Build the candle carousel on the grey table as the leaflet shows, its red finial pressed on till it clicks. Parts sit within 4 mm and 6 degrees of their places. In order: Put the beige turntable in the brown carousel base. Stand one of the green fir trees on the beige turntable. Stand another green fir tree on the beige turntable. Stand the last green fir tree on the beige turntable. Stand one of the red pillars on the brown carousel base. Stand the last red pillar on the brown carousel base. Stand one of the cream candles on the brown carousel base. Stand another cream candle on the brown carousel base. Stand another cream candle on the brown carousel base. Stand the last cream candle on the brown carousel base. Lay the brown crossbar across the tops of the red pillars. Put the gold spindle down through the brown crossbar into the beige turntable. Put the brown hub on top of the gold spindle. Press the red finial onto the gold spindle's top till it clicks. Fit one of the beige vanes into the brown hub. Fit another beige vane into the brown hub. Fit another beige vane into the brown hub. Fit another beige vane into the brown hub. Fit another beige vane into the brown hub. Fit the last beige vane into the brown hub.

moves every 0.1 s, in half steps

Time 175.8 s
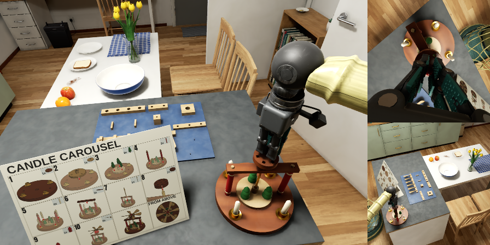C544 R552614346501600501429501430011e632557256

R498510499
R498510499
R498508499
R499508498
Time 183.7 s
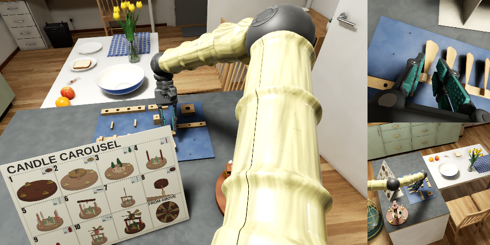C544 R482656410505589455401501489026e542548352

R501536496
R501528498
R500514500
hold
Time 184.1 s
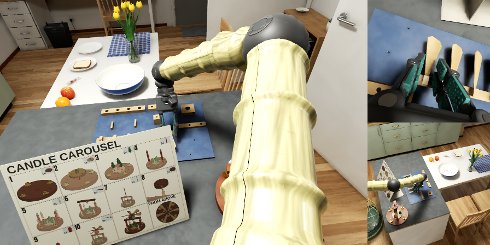C544 R482662410505589455401501489026e541551353

hold
R499500498502500501483
hold
R500498500500500500500
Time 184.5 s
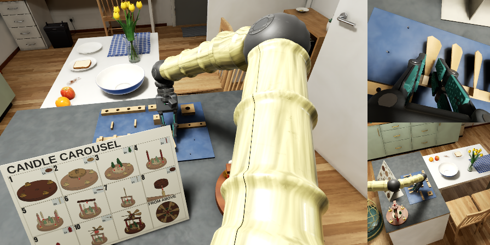C544 R482662410505589456401500489014e542551352

hold
R500500500
hold
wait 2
R500480500
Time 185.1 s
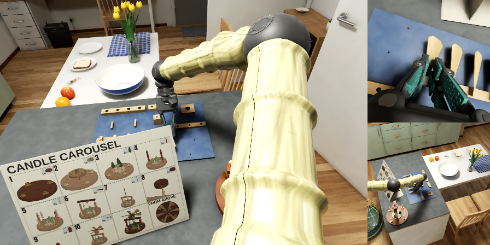C544 R482662410505589455401500489011e542551353

R500458500
R501434498
R503420495
R515412483498498499500
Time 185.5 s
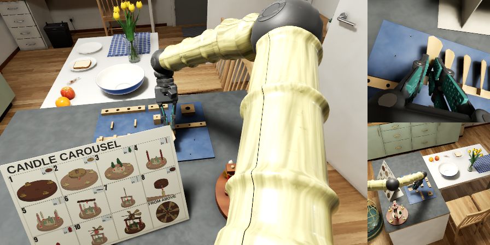C544 R482649410505590456401500489011e545543350

R529412470498494499500
R542416457498492499500
R550424451498492499500
R556430446498492499500
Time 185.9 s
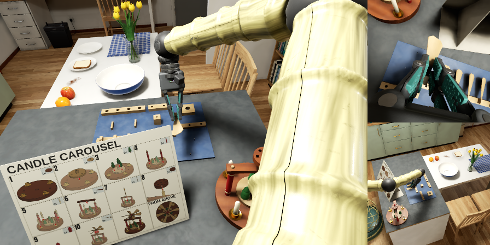C544 R491631401508589456401501484011e556530342

R559434443498492499500
R562440440496490499500
R562444438496490499500
R563448436496490499500
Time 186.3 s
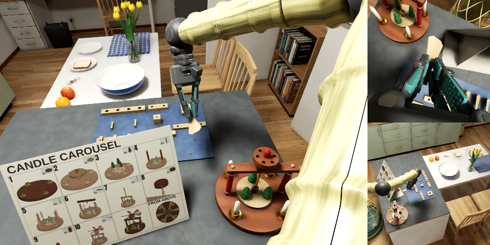C544 R504618388511589456403501477011e571521330

R565450436498490499500
R567454435498490499500
R567458433496490499500
R570460432496490499500
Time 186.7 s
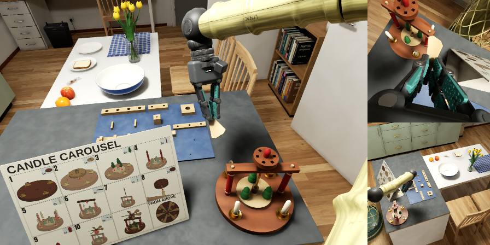C544 R518607374514589456405501470011e587516316

R570462432496488499500
R570468432496488499500
R570472430497488497500e567516427
R573476428497488497500
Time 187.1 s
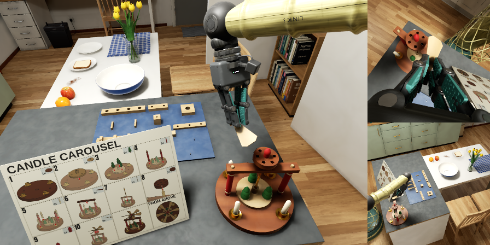C544 R534600359519588457408501462011e602517299

R573482428496488499500
R573494428498490499500
R570506432499490498500
R559526441497490497500e544532437
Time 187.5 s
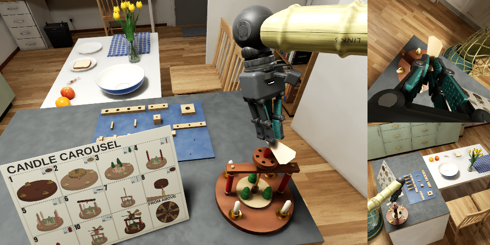C544 R550599343522588458411501455011e617526280

R545540456496492499500e526522457
R525542476
R509534490
R501520496
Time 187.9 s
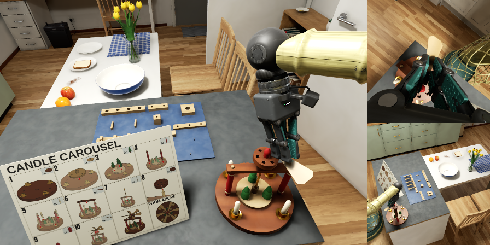C544 R556607337524587457413500451011e621531274

hold
hold
hold
hold
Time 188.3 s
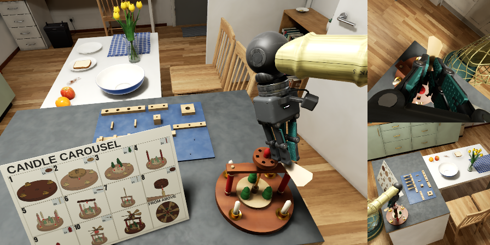C544 R556608337524587457413501452011e621531274

hold
R498500499504498499500
R499502498508496500500
R499504498508498502500
R499506498
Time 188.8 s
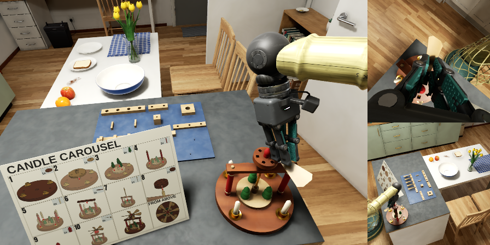C544 R556608336524589461413502450011e622532273

R498508499
R498510501
R498510499
R498508499
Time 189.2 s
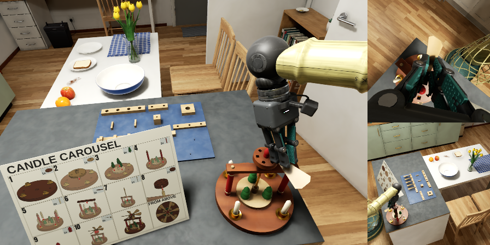C544 R556611337524589462413502450011e622533273

R498510499
R498510499
R498510499
R498508499
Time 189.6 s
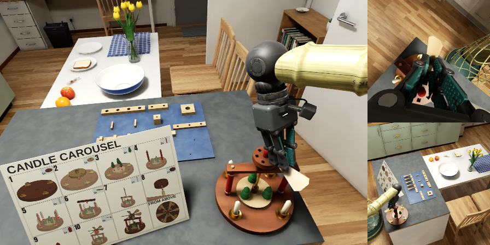C544 R556613337524589462413502450011e622533274

R498508499498500499500
R498508501
R498506501
hold
